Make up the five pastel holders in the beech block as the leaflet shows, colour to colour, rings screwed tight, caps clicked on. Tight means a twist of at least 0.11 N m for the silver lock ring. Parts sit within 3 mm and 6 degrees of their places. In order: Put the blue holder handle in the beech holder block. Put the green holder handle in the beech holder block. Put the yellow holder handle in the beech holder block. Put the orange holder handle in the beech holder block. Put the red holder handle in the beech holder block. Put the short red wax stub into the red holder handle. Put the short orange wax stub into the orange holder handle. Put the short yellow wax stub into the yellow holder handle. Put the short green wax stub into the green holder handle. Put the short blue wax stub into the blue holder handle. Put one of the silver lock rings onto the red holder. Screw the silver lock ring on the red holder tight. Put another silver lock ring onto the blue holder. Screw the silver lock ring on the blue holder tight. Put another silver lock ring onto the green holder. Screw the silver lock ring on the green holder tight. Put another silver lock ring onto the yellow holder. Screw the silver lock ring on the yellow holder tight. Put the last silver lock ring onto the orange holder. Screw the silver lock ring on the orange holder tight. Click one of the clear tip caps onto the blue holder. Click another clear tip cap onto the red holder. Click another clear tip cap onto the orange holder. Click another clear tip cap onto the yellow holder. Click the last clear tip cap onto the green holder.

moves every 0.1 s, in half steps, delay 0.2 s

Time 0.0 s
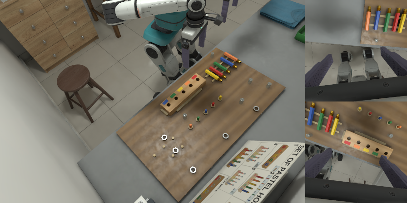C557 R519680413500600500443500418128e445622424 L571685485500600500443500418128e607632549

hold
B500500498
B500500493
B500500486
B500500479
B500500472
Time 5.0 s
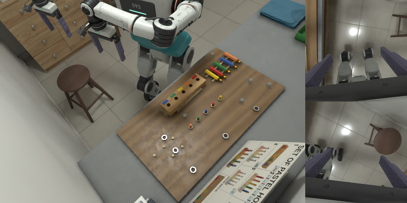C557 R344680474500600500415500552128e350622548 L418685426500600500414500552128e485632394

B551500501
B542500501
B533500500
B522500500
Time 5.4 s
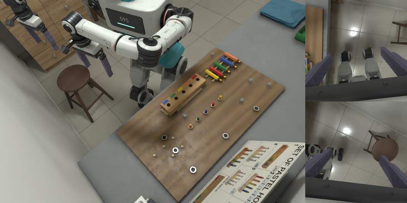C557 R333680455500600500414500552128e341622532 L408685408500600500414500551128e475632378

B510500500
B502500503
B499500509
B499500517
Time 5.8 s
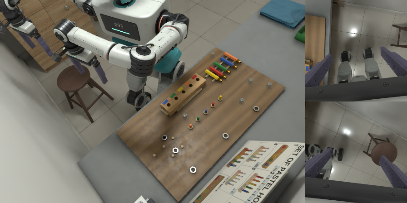C557 R329680448500600500414500552128e335622523 L404685401500600500414500551128e470632369

B500500526
R502500498 B501500534
R502500498 L502500500 B501500541
B501500548
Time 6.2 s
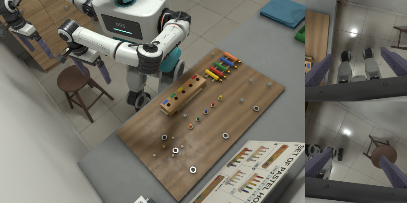C557 R331680441500600500411500546128e334622517 L409685398500600500411500546128e476632370

B500500555
B500500561
L502500500 B500500567
R500500498 B500500571
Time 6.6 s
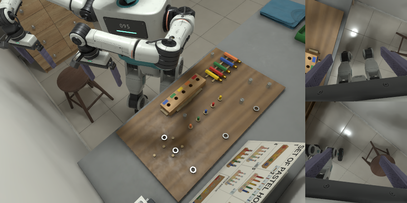C557 R338680421500600500405500532128e329621498 L422685391500600500405500532128e491632373

B500500575
B500500577
B500500580
R502500500 B500500581
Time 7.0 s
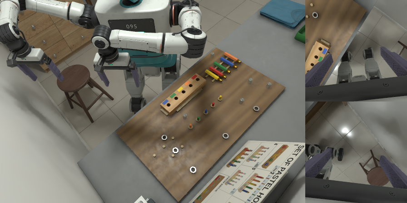C557 R353680396500600500401500510128e327621470 L442685385500600500401500510128e513632383

B500500581
B500500581
B500500580
B500500578
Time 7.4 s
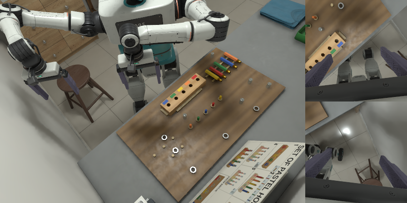C557 R377680373500600500401500486128e333621438 L465685384500600500401500485128e534632399

B500500574
B500500570
B500500566
R498500500 B500500561
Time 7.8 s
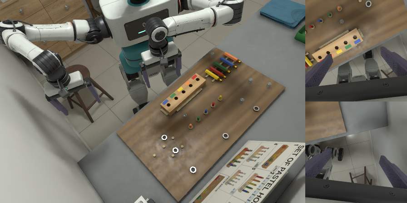C557 R406680355500600500408500460128e350621404 L489685389500600500408500460128e553632424

B500500555
B500500548
B500500541
B500500534
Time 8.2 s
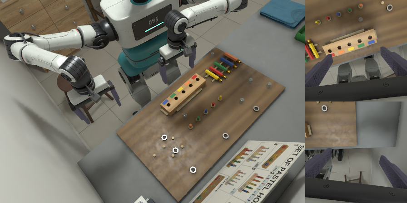C557 R426680349500600500415500447128e361621390 L502685395500600500415500447128e560632438

R498500500 B500500526
L498500498 B500500518
R496500500 B500500509
R498500500
